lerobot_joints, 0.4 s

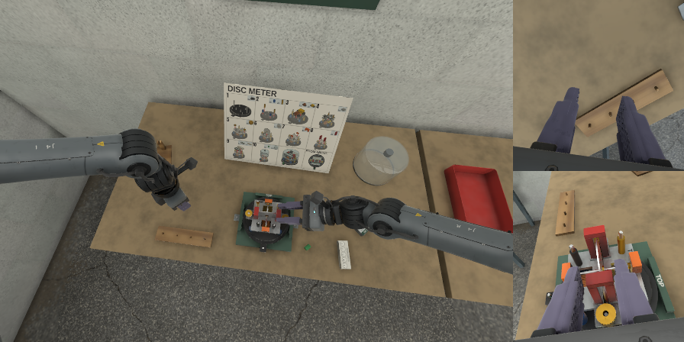R joints 72 48 -119 105 -5 19 -130, 394 -50 143, 0 87 -50, 100 0 0, 33. L joints 95 49 -123 114 -61 -9 -73, 396 266 146, 0 0 -100, -71 -71 0, 40. Torso joints 546. Base. Head 7 66. Camera 219 7 836, 40 5 -91, 12 -99 0
{"right_j1.pos": 71.8, "right_j2.pos": 48.4, "right_j3.pos": -119.2, "right_j4.pos": 104.5, "right_j5.pos": -4.5, "right_j6.pos": 18.5, "right_j7.pos": -130.0, "right_grip.pos": 36, "left_j1.pos": 94.5, "left_j2.pos": 49.2, "left_j3.pos": -123.3, "left_j4.pos": 114.5, "left_j5.pos": -61.3, "left_j6.pos": -9.2, "left_j7.pos": -73.0, "left_grip.pos": 43, "t1.pos": 546.4, "forward.pos": 0.0, "left.pos": 0.0, "turn_left.pos": 0.0, "pan.pos": 7.0, "tilt.pos": 66.0}

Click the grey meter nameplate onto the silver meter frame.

{"right_j1.pos": 75.5, "right_j2.pos": 59.6, "right_j3.pos": -119.0, "right_j4.pos": 118.0, "right_j5.pos": -6.9, "right_j6.pos": -1.0, "right_j7.pos": -121.5, "right_grip.pos": 54, "left_j1.pos": 94.5, "left_j2.pos": 49.2, "left_j3.pos": -123.4, "left_j4.pos": 114.5, "left_j5.pos": -61.3, "left_j6.pos": -9.3, "left_j7.pos": -73.0, "left_grip.pos": 43, "t1.pos": 546.6, "forward.pos": 0.0, "left.pos": 0.0, "turn_left.pos": 0.0, "pan.pos": 7.0, "tilt.pos": 66.0}
